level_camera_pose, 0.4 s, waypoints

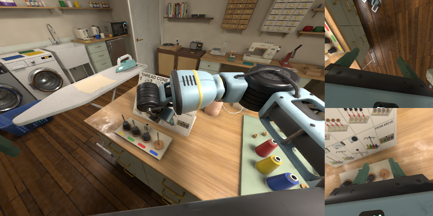R 15 376 345, 27 87 41, 81 2 -59, 58. L -415 254 94, 1 100 0, -86 1 -51, 110. Base. Camera 565, 0 67 74, 100 0 0
R504594336527587541581502441058 L396564273501600500414501449110 B500500500

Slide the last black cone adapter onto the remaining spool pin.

R541599338534587536572501431058 L396563273500600500414500449110
